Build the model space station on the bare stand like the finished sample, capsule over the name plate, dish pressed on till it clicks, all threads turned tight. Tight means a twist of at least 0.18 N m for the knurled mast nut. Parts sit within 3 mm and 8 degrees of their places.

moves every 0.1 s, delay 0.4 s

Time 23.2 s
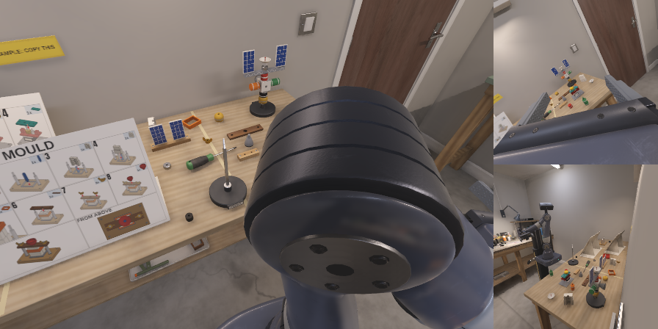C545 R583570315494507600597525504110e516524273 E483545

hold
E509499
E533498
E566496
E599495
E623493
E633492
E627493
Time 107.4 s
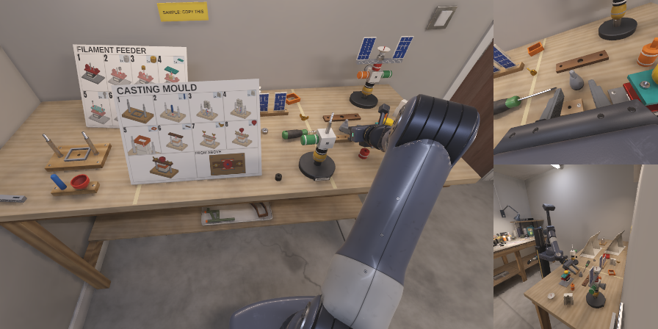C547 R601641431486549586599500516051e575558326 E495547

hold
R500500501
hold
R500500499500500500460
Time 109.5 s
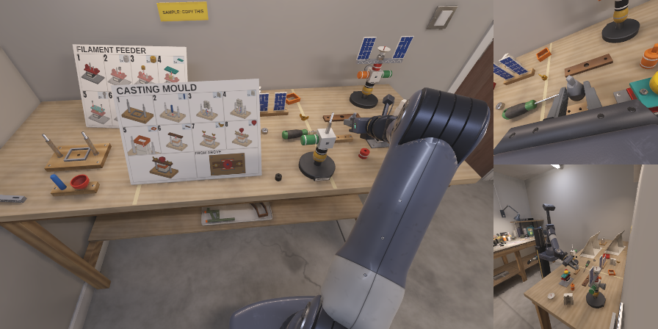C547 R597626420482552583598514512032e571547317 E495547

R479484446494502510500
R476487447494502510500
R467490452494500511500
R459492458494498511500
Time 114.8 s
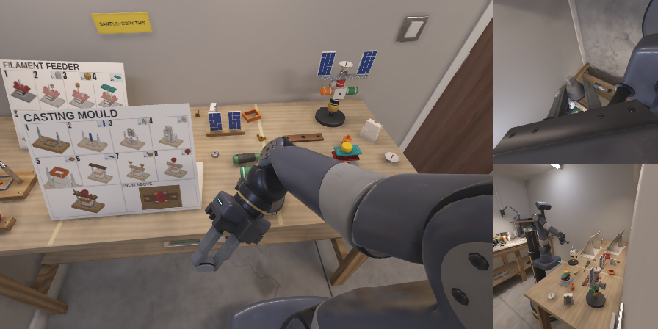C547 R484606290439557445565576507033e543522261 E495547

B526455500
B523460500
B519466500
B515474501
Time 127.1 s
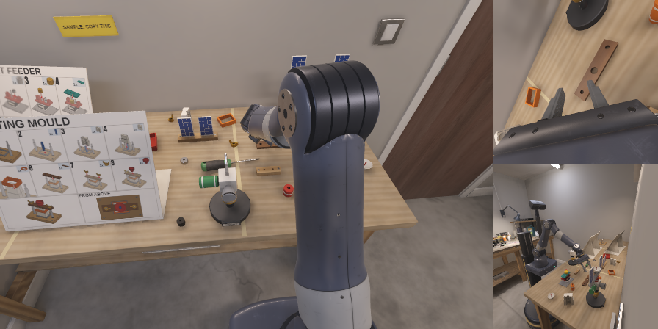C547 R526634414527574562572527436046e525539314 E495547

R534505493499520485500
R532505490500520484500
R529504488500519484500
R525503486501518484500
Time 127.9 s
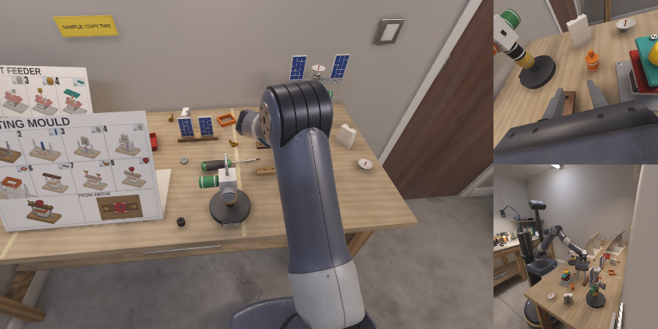C547 R553638410580553529532503405046e521555331 E495547

R504499495501504495500
hold
hold
hold
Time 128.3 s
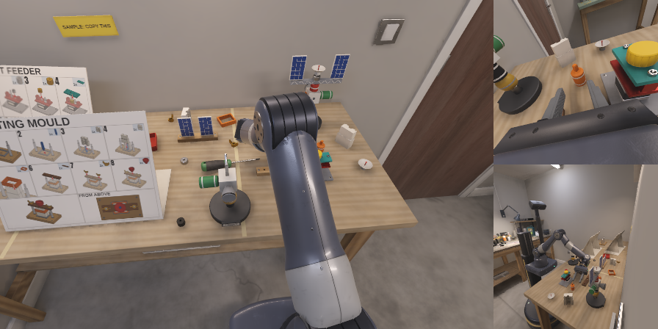C547 R558638405592536514514500401046e519562336 E495547

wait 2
R510504500
R519509502501501500500
R524512502
R522511502
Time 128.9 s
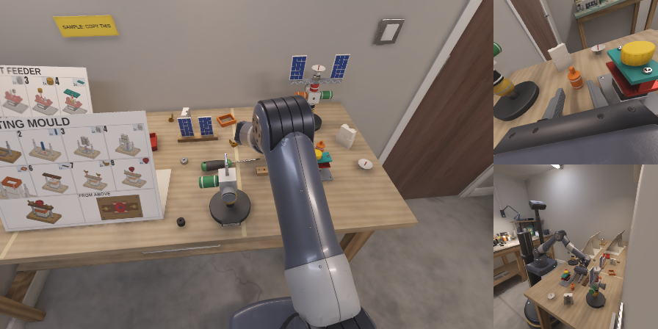C547 R559639405593534512513500401046e519563336 E495547

R520508501
R515505501
R508502500
hold
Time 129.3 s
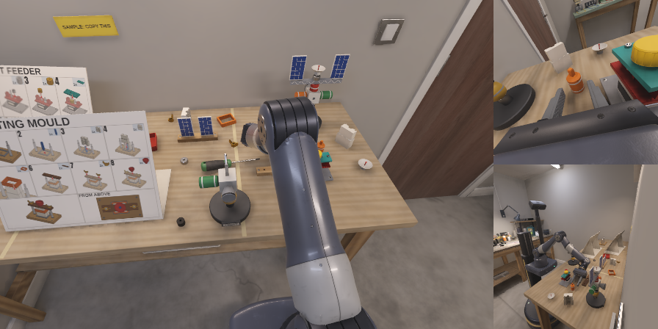C547 R566643406593534511512500401046e523565339 E495547

hold
R500499499500500500460
R501499500500500500460
R501499500500500500460
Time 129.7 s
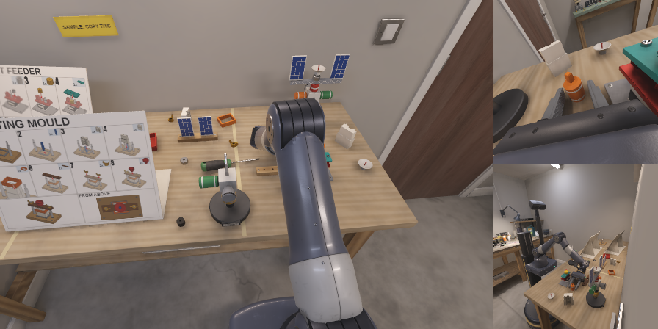C547 R571645406593534511512500401046e525566340 E495547

R501500499500500500464
hold
hold
hold
hold
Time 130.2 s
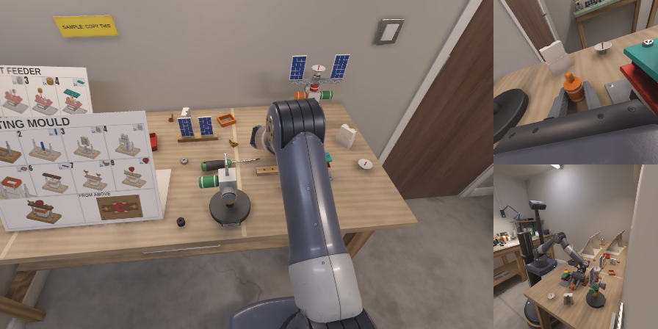C547 R571645407593534511512500401029e525566340 E495547

R500489499
R498477499499499501500
R491467498498496501500
R483463496496493501500
R474460494493489501500
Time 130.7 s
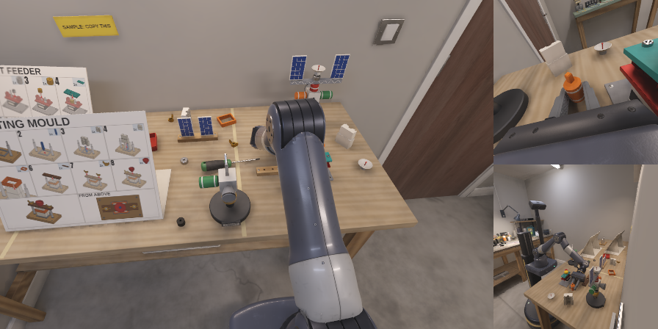C547 R571643406593534511512500401029e525565339 E495547

R469458491491486501500
R466459487490484500500
R466460484490483499500
R466460481490482499500
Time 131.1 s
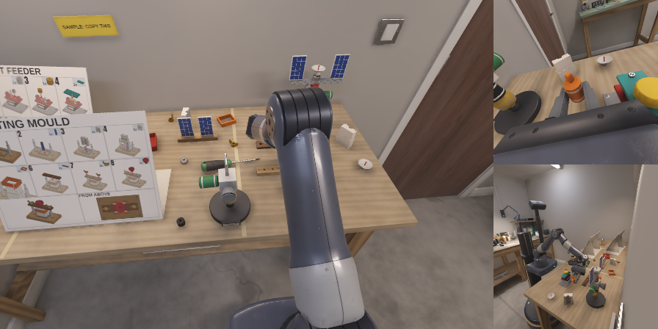C547 R564628405591536519523494403029e523553330 E495547

R468461478491482499500
R469463474491481498500
R471465471490480497500
R472467467490480496500
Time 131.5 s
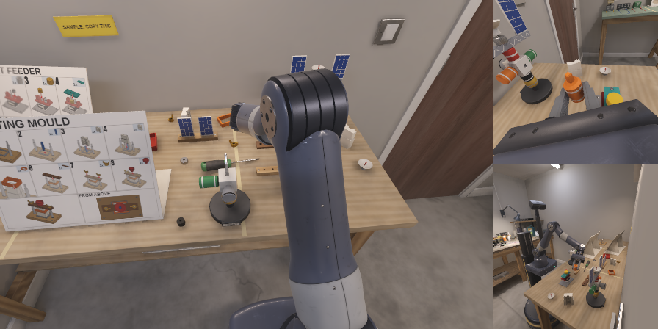C547 R549611399584540536546480414029e521539313 E495547

R474469464490479495500
R476473460490477494500
R477478458489475492500
R478491459485471487500
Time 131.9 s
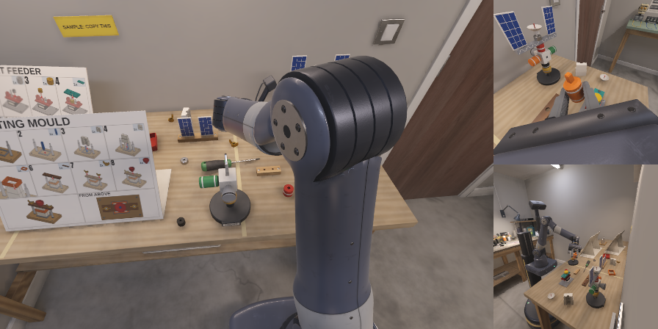C547 R534594385571543556570464439029e525527291 E495547

R479505464481469482500
R482516473480471480500
R485522481481474480500
R487526487482477480500
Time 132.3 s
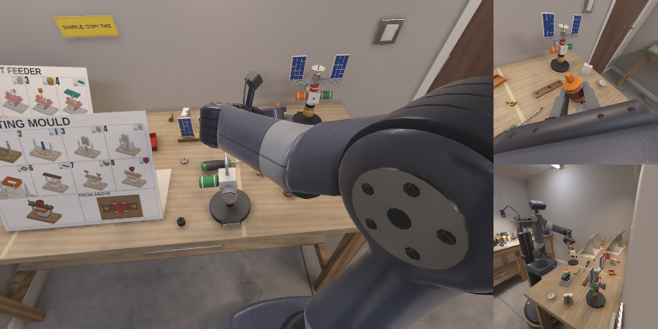C547 R525587370554545571580447472029e536522267 E495547

R488528489483478480500
R488530489483477480500
R489531488483477479500
R491530487483477479500
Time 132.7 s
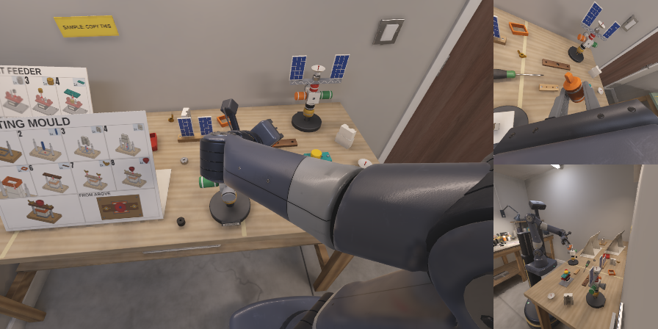C547 R517597360538553576558422525029e541522261 E495547

R492529487484478481500
R494523489488482485500
R496516492491487489500
R498509495494491493500
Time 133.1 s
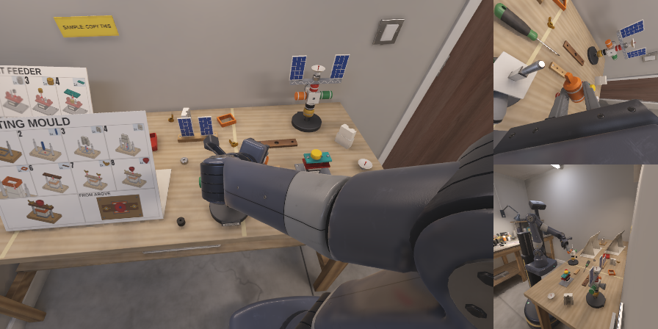C547 R513609355531560574523420555029e539522263 E495547

R499506497497495496500
R500503498
R501501499499499500500
hold
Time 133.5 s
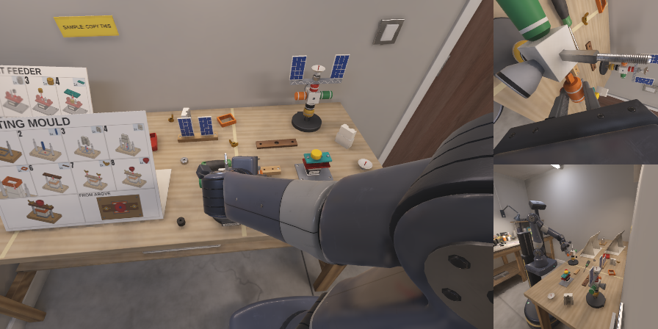C547 R510617351527565571495427568029e537522265 E495547

hold
hold
hold
hold
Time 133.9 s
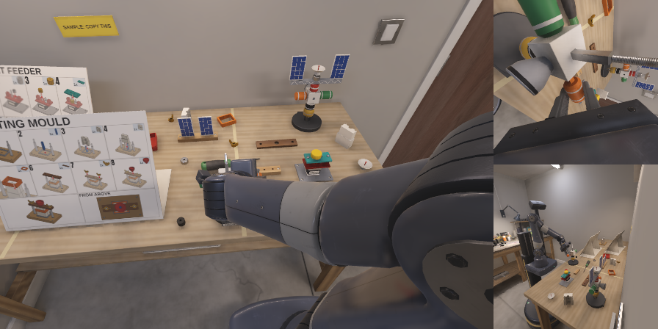C547 R510618351526566571493428569029e537522265 E495547

R498500502
R496501504500501500500
R495501503
R495500500
R495499499
R496499499
hold
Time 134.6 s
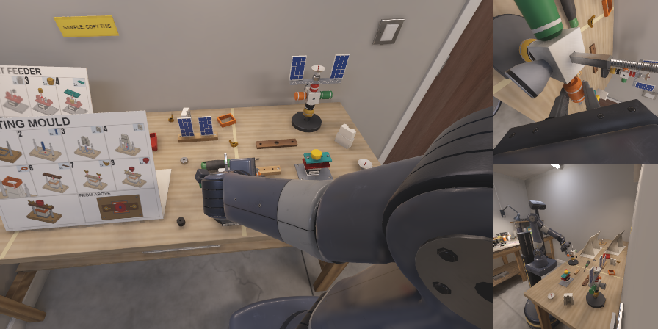C547 R509618352527566570493428570029e536522266 E495547

R500500500
hold
hold
hold
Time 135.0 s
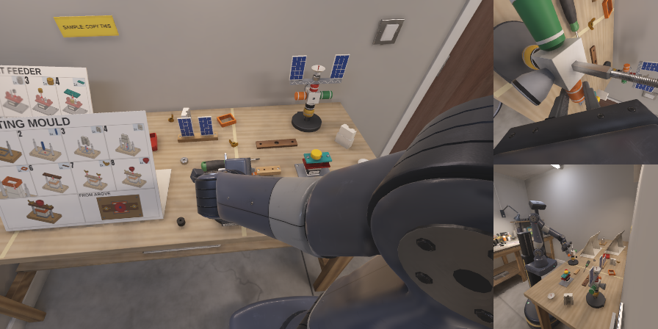C547 R507618351527566570493428570029e535522267 E495547

hold
R497499500
R494499499
R493500499
R494500499
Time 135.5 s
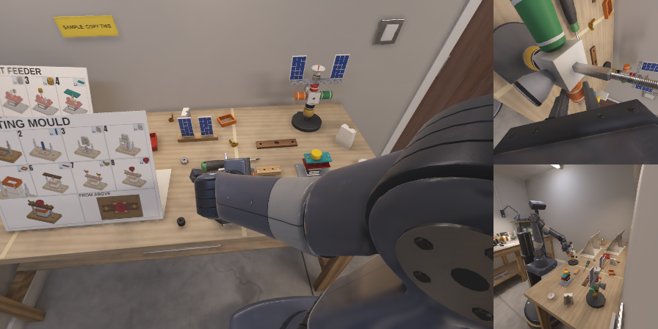C547 R507618352527566570493428569029e535522267 E495547

R497499499
R498499500
hold
hold
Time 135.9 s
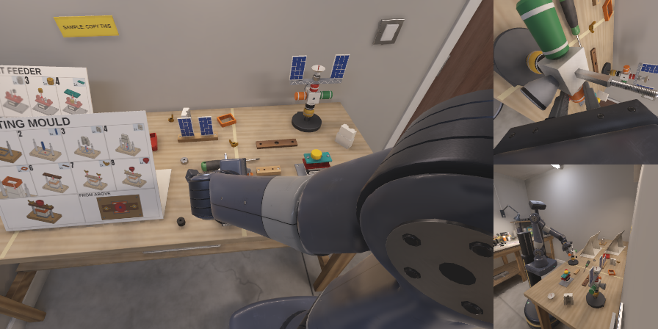C547 R504618351527566570493428569029e533522268 E495547

hold
R499499500
R500499500500500501512
hold
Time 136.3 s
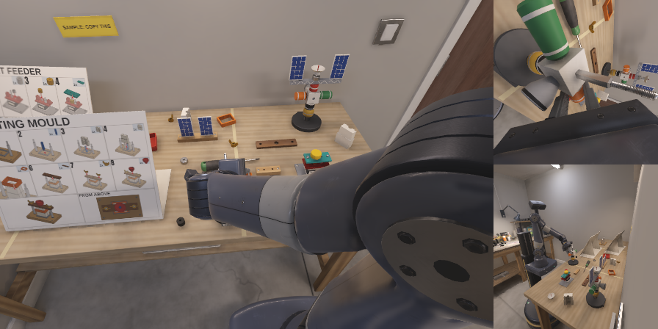C547 R504618351527566570493428570029e533522268 E495547

hold
R501500500
R501499499
R499493492
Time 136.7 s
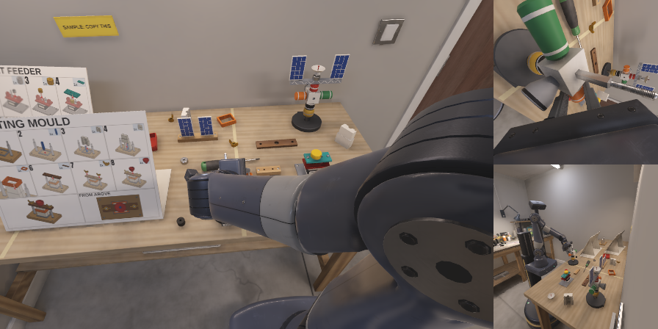C547 R504618351527566570494428570041e533522268 E495547

R496485484
R494478477
R493475475
R494479480
R496486487
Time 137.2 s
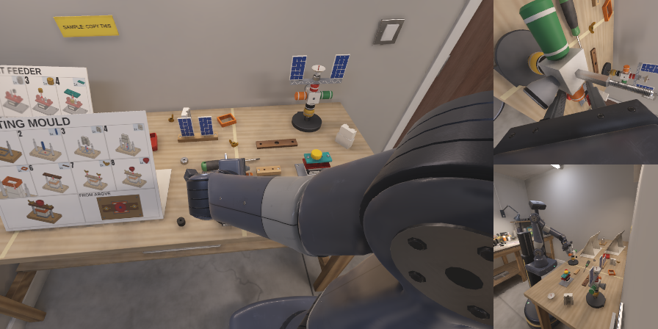C547 R503616349527566570494428570041e536522265 E495547

R499493494
hold
hold
hold
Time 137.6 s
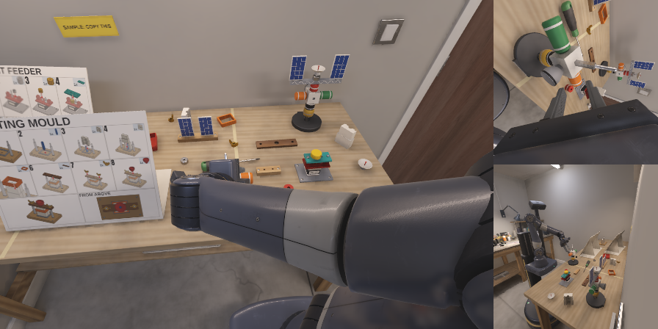C547 R500606340527566570494428569041e544522260 E495547

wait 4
R507494509502503503500
R514487518504507506500
R523479526507511509500
R530474530509513511500
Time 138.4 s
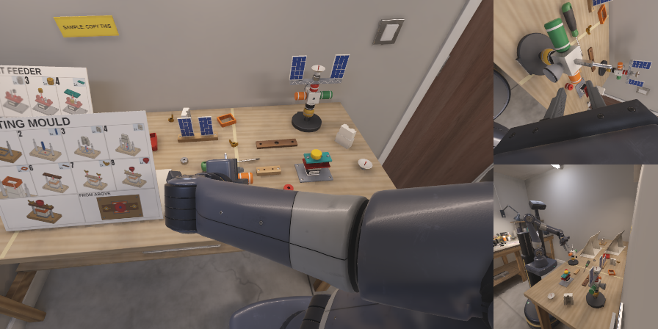C547 R500605339527566570494428569041e544522260 E495547

R536471531510514512500
R539471530511514511503
R541474532513514511500
R542481533515512512500
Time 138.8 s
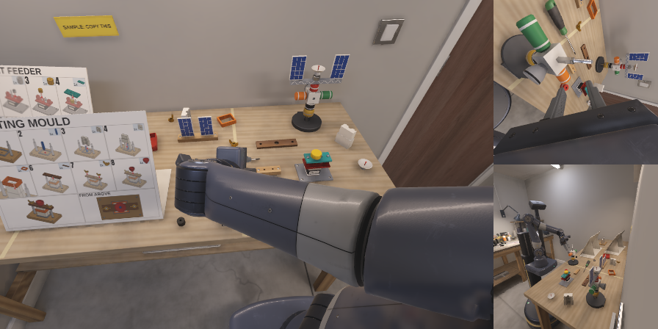C547 R509597349529563572513423562041e547522256 E495547

R542493535516509514500
R540506534515505515500
R533524528510501517500
R524540519505498519503
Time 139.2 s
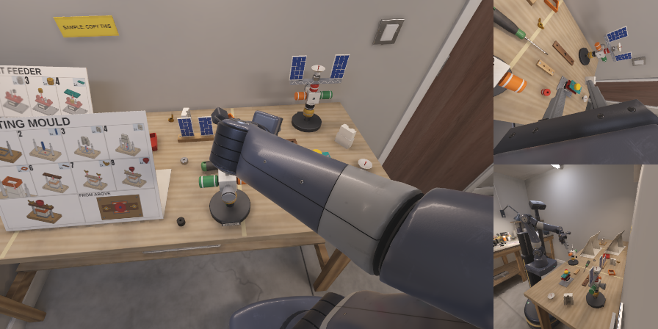C547 R526587363534555577538418542044e546523251 E495547

R515551505499496521500
R509556494494495523500
R505556483491496526500
R502553476490497529503
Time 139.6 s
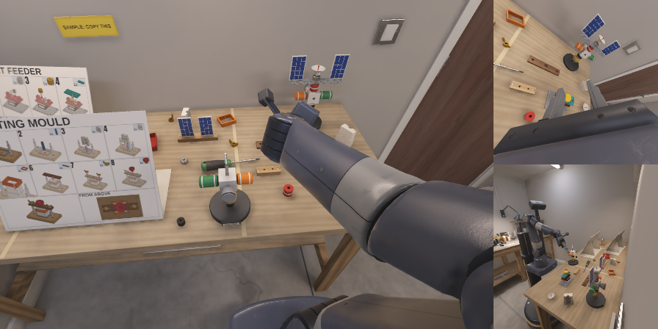C547 R539593374525550583557423529044e540522256 E495547

R498547471490499530500
R495539469489500529500
R493528473490500523500
R493518479492500517500
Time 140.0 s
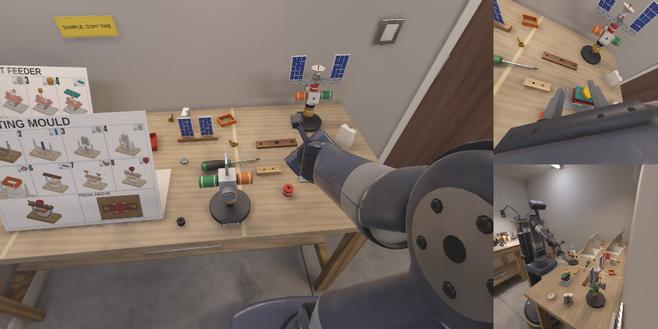C547 R542616370500562579578451538050e539522265 E495547

R494510485495500511500
R497505491497500506500
R499503496498500503500
hold
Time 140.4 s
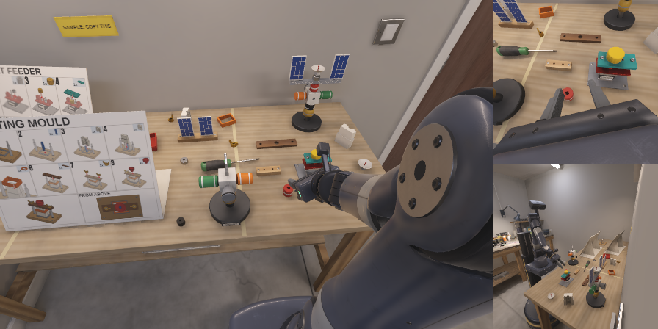C547 R540631358475568569590490542050e541522272 E495547

R500500500
hold
hold
R496507505497505499500
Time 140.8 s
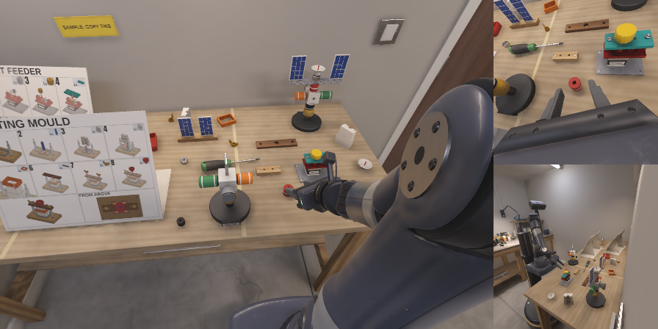C547 R538633355469568566591500543050e542522273 E495547

R492515510494509498500
R490520513494508497500
R492519513496506498500
R494515511
R497511508
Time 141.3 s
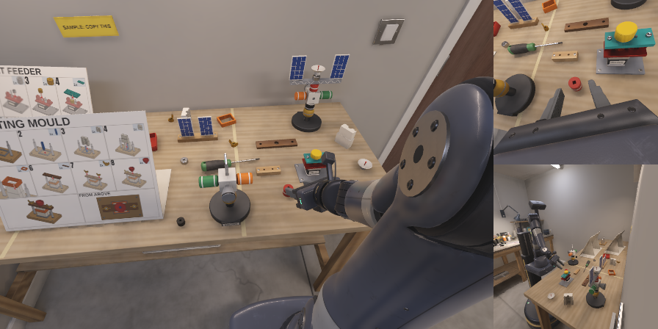C547 R537636357474571565593500537050e541523276 E495547

R499506504500500500500
hold
hold
R500499499500500500460
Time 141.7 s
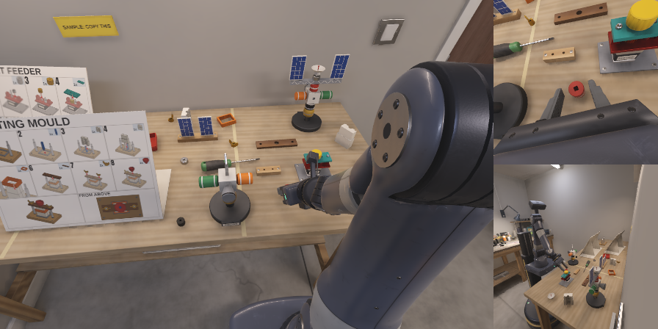C547 R534643361479574564595500531050e541525287 E495547

R500500499500500500460
R500500500500500500460
R501500500500500500462
hold
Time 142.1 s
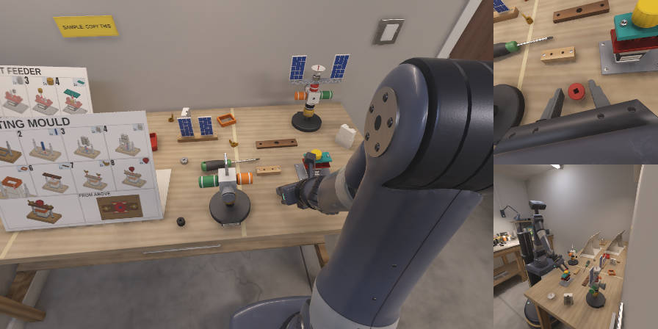C547 R534644362479574564595500531050e541525287 E495547

hold
hold
hold
R500493500
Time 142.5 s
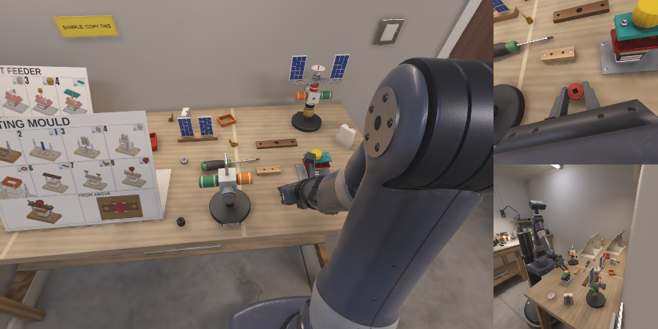C547 R534644362479574564595500531029e541525288 E495547

R499486501500499500500
R494476504502497501500
R487469509504493503500
R477464513507487504500
R468460515508482505500
